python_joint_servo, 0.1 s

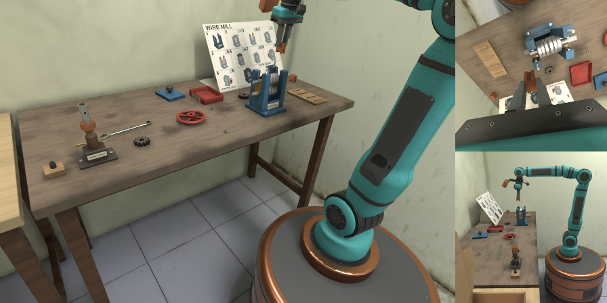R joints -15 -12 102 0 82 -3, 548 128 1048, 12 3 -99, -31 95 -1, 20. Base. Camera -460 532 1257, 81 -18 -55, -18 -98 4
arm.servo_j([-0.257, -0.201, 1.782, 0.001, 1.435, -0.061])
arm.gripper.move(0.020)
base.move(0.000, 0.000, 0.000)

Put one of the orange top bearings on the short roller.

arm.servo_j([-0.285, -0.247, 1.861, 0.013, 1.412, -0.130])
arm.gripper.move(0.000)
